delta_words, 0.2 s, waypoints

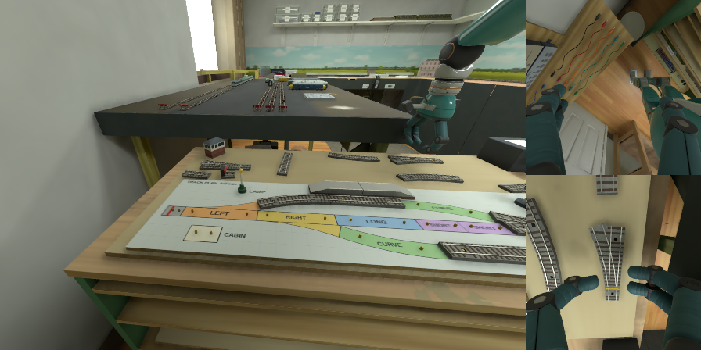R 448 204 516, 1 100 3, 4 -3 100, 35, tips 0 -27 130, 12 26 131, -12 25 131. L -388 -87 -228, 0 100 0, 79 0 61, 126, tips 0 75 145, 12 -74 147, -12 -74 147. Base. Head -43 30. Camera 255, 0 49 87, 100 0 0

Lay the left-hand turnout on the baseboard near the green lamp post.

R down 2 tipaway 0 open 1t500499500i500502500m500502500 E501500
